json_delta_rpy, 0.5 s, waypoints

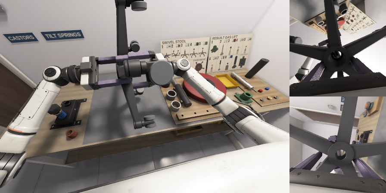R 481 6 314, 0 100 0, 0 0 -100, 128. L 497 -14 325, -1 -100 -2, 96 -1 29, 97. Base. Head -12 50. Camera 146 -16 560, 63 -13 -77, -21 -98 0

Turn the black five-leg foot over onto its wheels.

{"right": {"position": {"x": -1.2, "y": -117.1, "z": -1.2}, "rotation": {"roll": -0.2, "pitch": 0.1, "yaw": -0.1}}, "left": {"position": {"x": -1.1, "y": -0.3, "z": 5.7}, "rotation": {"roll": -1.2, "pitch": -0.4, "yaw": 0.1}, "grip": 0.68}, "head": {"pan": 0.2, "tilt": -0.1}}
